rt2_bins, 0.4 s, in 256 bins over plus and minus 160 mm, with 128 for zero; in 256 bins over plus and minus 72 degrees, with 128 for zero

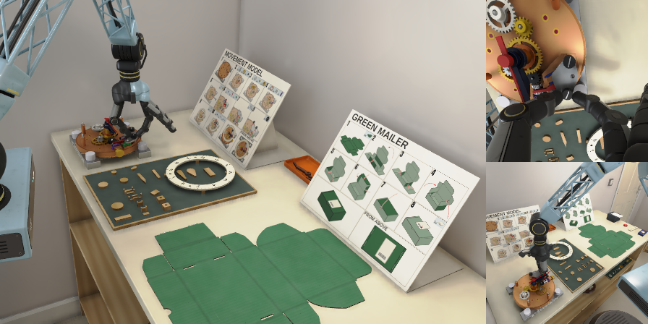R 457 509 85, 0 1 -100, 100 -1 0, 14, tips 0 -19 175, 30 123 159, 0 19 177, -30 122 159. Base. Camera 290 -1028 804, 29 83 -47, 95 -31 5

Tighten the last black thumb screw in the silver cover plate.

0 128 128 129 128 128 51 255 128 128 129 128 125 130 128 129 129 128 126 130 128 128 128
